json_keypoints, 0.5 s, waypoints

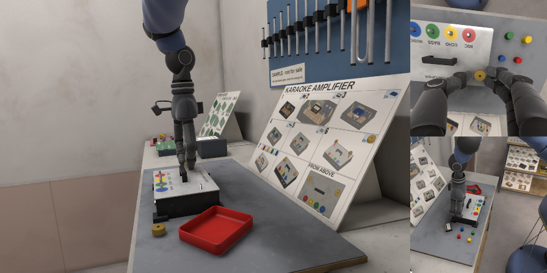R 678 8 85, 0 1 -100, 23 97 1, 24, tips 0 -24 177, 15 23 178, -15 23 178. Base. Camera 419 -614 252, 45 88 -16, 88 -46 -7
{"arm": {"points": [678.5, 7.4, 205.3, 673.3, -13.3, 85.2, 683.5, 29.3, 85.4], "thumb": [0.0, -23.6, 177.0], "index": [15.2, 22.9, 178.1], "middle": [-15.2, 22.7, 178.2]}, "base": [0.0, 0.0, 0.000]}

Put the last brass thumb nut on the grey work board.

{"arm": {"points": [676.5, 8.6, 205.1, 666.9, 4.6, 85.1, 685.6, 13.9, 85.1], "thumb": [0.0, -17.1, 177.0], "index": [15.2, 16.2, 178.1], "middle": [-15.2, 15.7, 178.2]}}
